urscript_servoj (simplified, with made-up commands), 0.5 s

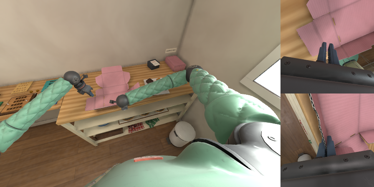R joints 70 31 -104 121 31 -83 11, 621 -3 33, 50 -1 -86, 86 -2 50, 3. L joints 41 48 -48 113 64 -91 14, 712 240 123, 11 -17 -98, -59 -81 8, 7. Torso joints 807. Base. Head -15 49. Camera 137 -18 712, 63 -17 -76, -26 -97 0
right: servoj([1.2153, 0.5423, -1.8185, 2.1139, 0.5409, -1.4571, 0.1924])
right: rq_move(249)
left: servoj([0.7222, 0.8440, -0.8327, 1.9755, 1.1194, -1.5905, 0.2527])
left: rq_move(238)
set_torso([0.807])
set_base([0.000, 0.000, 0.0000])
set_head([-0.2605, 0.8552])

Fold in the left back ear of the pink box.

right: servoj([1.2122, 0.5433, -1.8183, 2.1089, 0.5437, -1.4499, 0.1919])
right: rq_move(255)
left: servoj([0.7367, 0.7479, -0.7073, 1.6724, 1.3113, -1.5857, 0.4944])
left: rq_move(254)
set_base([0.000, 0.000, -0.0003])
set_head([-0.2578, 0.8551])
